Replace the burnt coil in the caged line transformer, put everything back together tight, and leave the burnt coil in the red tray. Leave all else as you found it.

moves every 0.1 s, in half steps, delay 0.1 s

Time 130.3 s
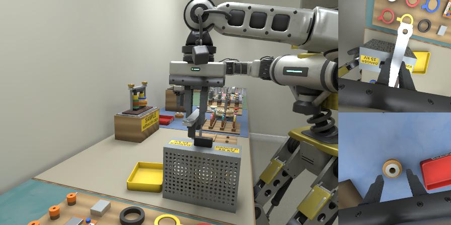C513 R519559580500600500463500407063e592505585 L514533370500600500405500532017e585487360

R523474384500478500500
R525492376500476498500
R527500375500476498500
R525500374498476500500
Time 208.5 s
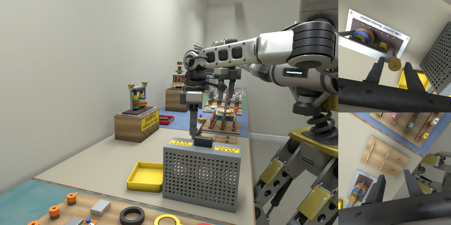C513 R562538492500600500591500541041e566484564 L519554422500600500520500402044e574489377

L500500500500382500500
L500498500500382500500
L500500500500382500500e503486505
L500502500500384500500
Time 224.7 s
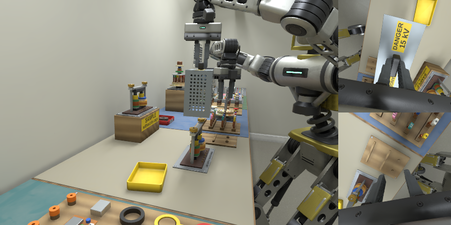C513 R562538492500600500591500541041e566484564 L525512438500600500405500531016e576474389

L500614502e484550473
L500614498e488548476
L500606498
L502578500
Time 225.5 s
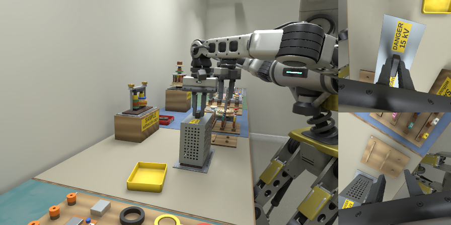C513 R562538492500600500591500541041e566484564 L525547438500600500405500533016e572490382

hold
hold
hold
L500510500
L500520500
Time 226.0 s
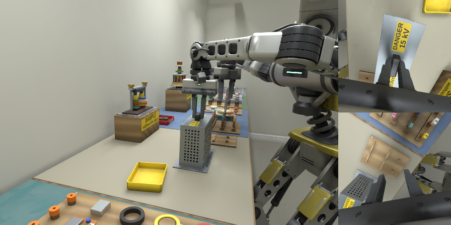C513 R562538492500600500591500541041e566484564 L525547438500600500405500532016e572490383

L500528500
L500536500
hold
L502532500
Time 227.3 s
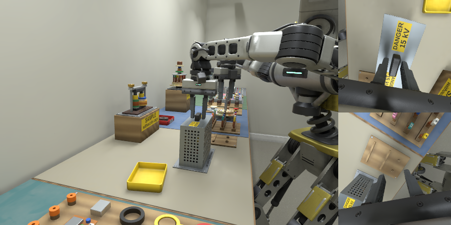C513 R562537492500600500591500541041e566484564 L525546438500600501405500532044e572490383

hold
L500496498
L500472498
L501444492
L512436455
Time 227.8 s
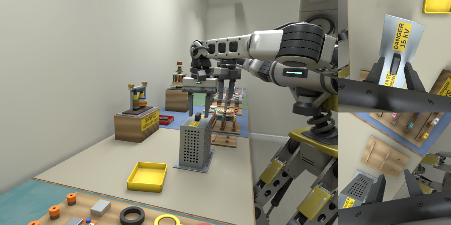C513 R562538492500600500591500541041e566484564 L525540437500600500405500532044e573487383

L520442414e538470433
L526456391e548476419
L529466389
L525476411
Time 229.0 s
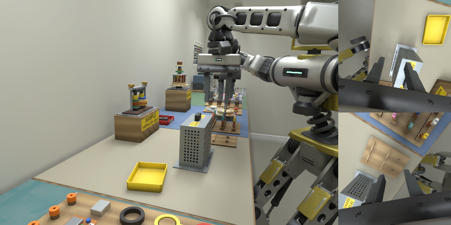C513 R562538492500600500591500541041e566484564 L533527407500600500405500532044e587483360

hold
hold
hold
hold
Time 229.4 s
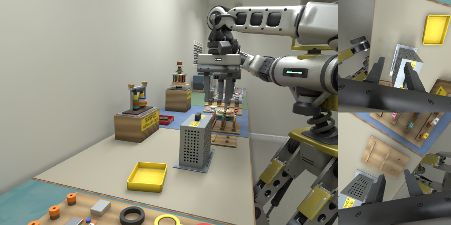C513 R562538492500600500591500541041e566484564 L533527407500600500405500532044e587483360

done
